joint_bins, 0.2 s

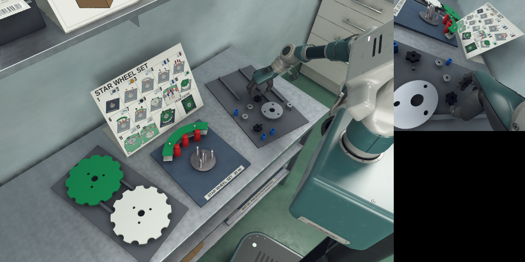R joints 19 81 -55 67 145 -43 -93, 405 -527 829, 1 0 -100, 77 64 1, 46, tips 15 16 124, 24 77 126, 6 77 125, -10 40 66, -22 39 59. Torso joints 781. Base. Camera 147 420 1812, 31 -51 -80, -85 -53 1

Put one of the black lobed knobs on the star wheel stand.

128 126 129 125 128 126 126 123 128 128 128 128 128 128 128 128 128 128 128 128 128 128 128 128 128 128 128
